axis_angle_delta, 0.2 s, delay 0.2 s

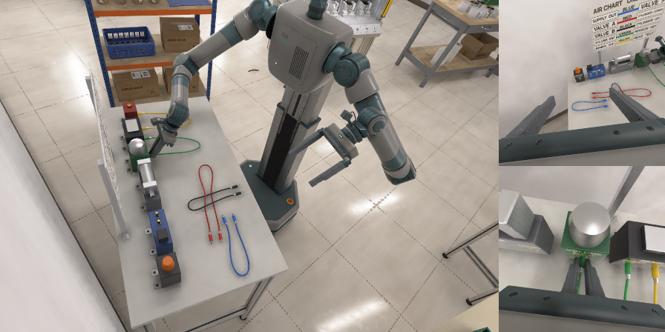R 685 -229 54, 45 -18 -87, -38 -93 0, 13. L 495 385 427, 76 -27 -60, -40 -91 -11, 128. Base. Camera 1140 616 1153, -53 -36 -76, -70 69 16

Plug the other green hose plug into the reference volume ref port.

right position: -0.1 0.0 0.0; rotation: -0.55 0.83 0.10 0.1; gripper: 3.0
left position: 0.0 0.0 0.0
base: 0.0 0.0 0.0
